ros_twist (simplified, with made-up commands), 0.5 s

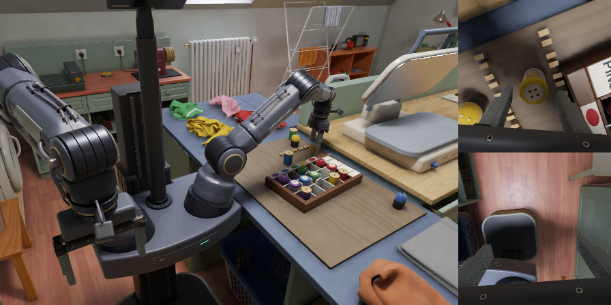R 370 -246 1136, 0 0 -100, 0 -100 0, 110. L -32 743 935, 0 0 -100, 90 -44 0, 56. Base. Camera 813 -304 1598, -71 49 -50, 55 84 4

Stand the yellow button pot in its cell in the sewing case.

right_twist: {linear: {x: 0.000, y: 0.000, z: 0.000}, angular: {x: 0.00, y: 0.00, z: 0.00}}
right_gripper: {position: 0.110}
left_twist: {linear: {x: 0.000, y: 0.002, z: -0.044}, angular: {x: 0.00, y: 0.00, z: 0.00}}
left_gripper: {position: 0.056}
cmd_vel: {linear: {x: 0.000, y: 0.000}, angular: {z: 0.000}}
